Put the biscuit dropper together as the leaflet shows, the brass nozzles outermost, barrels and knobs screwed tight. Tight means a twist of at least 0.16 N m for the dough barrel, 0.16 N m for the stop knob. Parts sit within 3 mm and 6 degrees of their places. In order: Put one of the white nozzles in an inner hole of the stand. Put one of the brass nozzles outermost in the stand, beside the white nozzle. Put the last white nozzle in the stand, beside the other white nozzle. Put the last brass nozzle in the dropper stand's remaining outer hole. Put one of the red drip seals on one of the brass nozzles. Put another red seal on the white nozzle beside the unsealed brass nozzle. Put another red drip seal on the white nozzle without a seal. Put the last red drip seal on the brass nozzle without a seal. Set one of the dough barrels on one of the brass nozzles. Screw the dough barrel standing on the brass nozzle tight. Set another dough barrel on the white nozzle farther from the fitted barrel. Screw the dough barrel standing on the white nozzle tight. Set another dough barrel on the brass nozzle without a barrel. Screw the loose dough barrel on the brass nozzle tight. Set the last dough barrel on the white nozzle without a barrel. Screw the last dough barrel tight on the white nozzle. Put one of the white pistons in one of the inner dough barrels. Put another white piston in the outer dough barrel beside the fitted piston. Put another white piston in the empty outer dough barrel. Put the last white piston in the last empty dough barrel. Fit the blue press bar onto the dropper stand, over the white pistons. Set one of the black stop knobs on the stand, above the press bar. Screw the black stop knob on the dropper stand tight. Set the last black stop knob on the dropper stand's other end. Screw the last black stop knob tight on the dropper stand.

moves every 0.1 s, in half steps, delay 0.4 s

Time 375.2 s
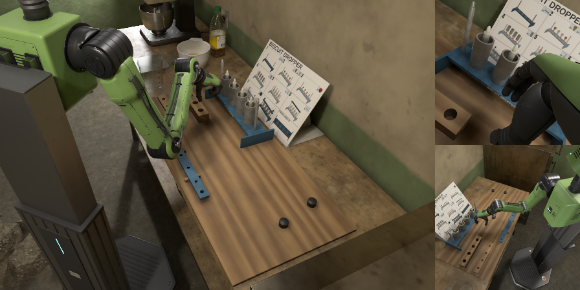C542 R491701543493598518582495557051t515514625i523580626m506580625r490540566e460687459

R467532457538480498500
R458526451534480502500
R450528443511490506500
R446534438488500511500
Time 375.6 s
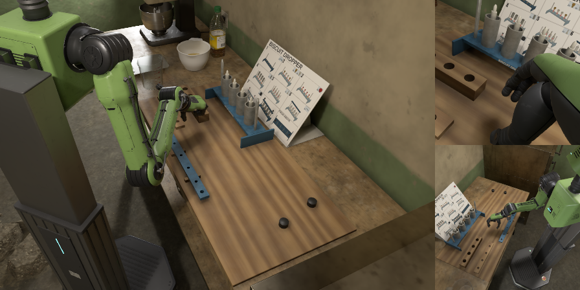C542 R477712526489593535579487560051t515514625i523580626m506580625r490540566e449684422

R449534444475506512500
R457532453473506511500
R474518472481504506500
hold
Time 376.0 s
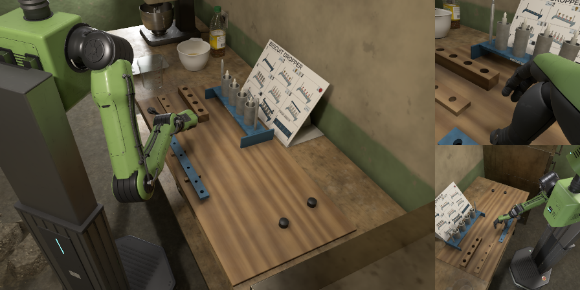C542 R467718515482589543575484564051t515514625i523580626m506580625r490540566e443676405

hold
R499500499
B500500499
B500500490
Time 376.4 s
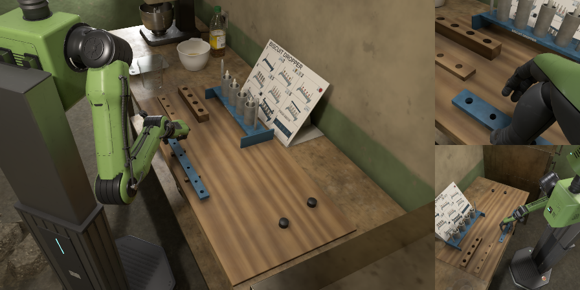C542 R461723508479593532578496563051t515514625i523580626m506580625r490540566e436676404

B500500473
B500500455
R501500499 B500500443
B500500439
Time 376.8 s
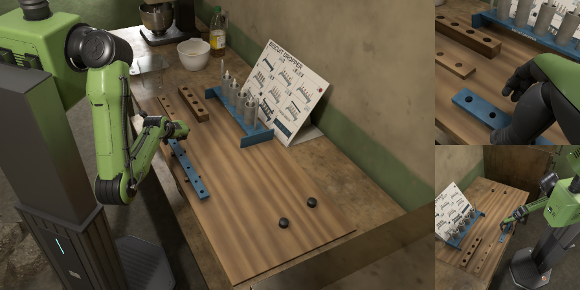C542 R461723507479593532578496562051t515514625i523580626m506580625r490540566e436675404

B500500442
R500500500 B500500454
B500500471
B500500489
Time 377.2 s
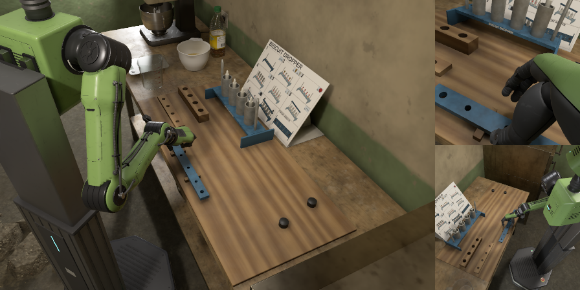C542 R468723497483593534586496551051t515514625i523580626m506580625r490540566e430675399

R501500503
hold
R499500502
hold
